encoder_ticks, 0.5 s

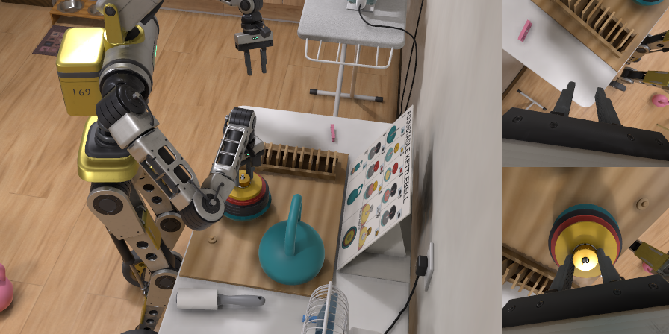R joints 44 34 -67 119 -126 101 127, 331 -108 867, 0 0 -100, -81 -59 0, 39. L joints 52 79 -62 113 96 -68 -48, 384 297 941, 9 -36 -93, -97 -23 0, 36. Torso joints 457. Base. Camera 307 -1465 2204, 2 72 -69, 100 -3 0
2543,2440,1287,3401,614,3199,3489,39,2638,2942,1339,3330,3135,1270,1504,36,457,0,0,2048

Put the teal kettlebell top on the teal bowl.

2583,2445,1281,3421,656,3214,3431,56,2639,2942,1339,3331,3135,1269,1504,36,456,0,0,2048
